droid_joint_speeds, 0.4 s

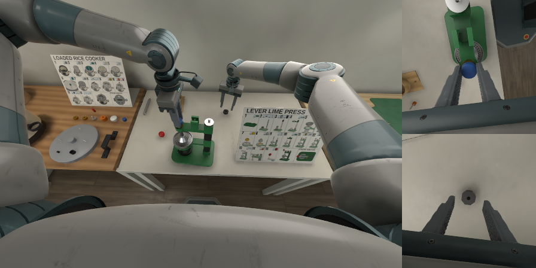R joints 82 17 -106 60 -87 70 -116, 741 -139 65, 0 0 -100, 34 94 0, 59. L joints 107 32 -104 129 -82 77 0, 449 105 283, 0 -1 -100, -100 8 0, 31. Torso joints 772. Base. Camera 126 3 702, 53 2 -85, 4 -100 0

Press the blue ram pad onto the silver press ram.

[0.00, 0.00, 0.00, -0.01, 0.00, 0.00, -0.01, 0.54, -0.03, -0.01, -0.02, 0.00, -0.05, -0.01, 0.01, 0.84, -0.001, 0.000, 0.000, 0.000]
